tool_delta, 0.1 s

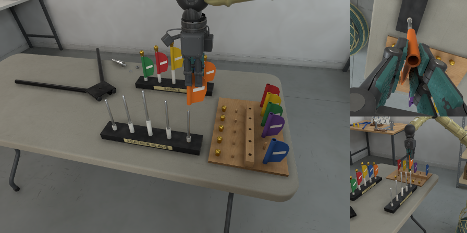R 41 347 558, 2 100 0, 25 0 97, 15. Camera 1394, -3 66 75, 100 5 0

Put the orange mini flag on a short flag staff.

R503497515500500500485
